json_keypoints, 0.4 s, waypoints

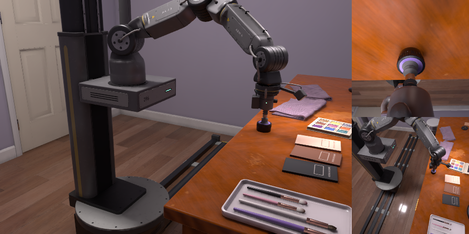R 633 -94 15, 1 0 -100, 22 -97 1, 0. Camera 822 -975 327, -46 83 -32, 87 49 1
{"arm": {"points": [631.5, -93.4, 134.7, 631.0, -84.1, 14.6, 635.4, -103.6, 14.8]}}

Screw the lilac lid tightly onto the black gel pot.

{"arm": {"points": [631.8, -92.2, 126.2, 625.6, -62.8, 6.3, 638.2, -121.5, 6.2]}}
